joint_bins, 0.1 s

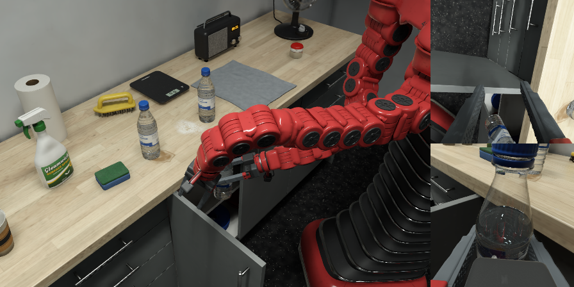R joints -13 7 -24 17 -93 -13 53, 692 111 884, 94 -4 -34, -5 -100 0, 61. L joints 30 32 -7 3 17 -31 -134, 776 321 1004, 30 -19 -93, 80 -48 36, 52. Torso joints 675. Camera 733 1032 1797, -3 -76 -64, -100 4 -1

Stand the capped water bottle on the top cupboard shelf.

125 128 130 128 132 128 129 177 129 127 127 128 128 128 129 165 122
